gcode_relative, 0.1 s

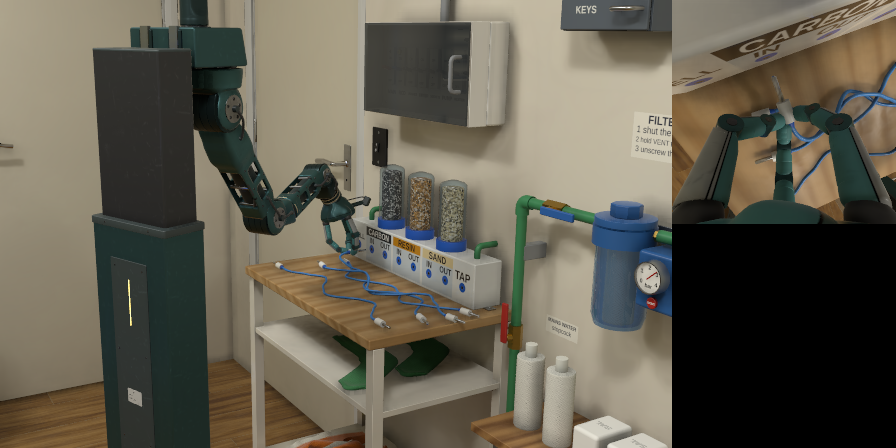R 609 27 50, 8 -29 -95, -95 -32 2, 5, tips 0 -7 146, 17 10 153, -5 3 147. Base. Camera -1219 -1370 662, 76 60 -23, 62 -78 0

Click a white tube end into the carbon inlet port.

G91 G1 X4.6 Y-2.1 Z0.9 A0.0 B0.0 C0.0 S39.0
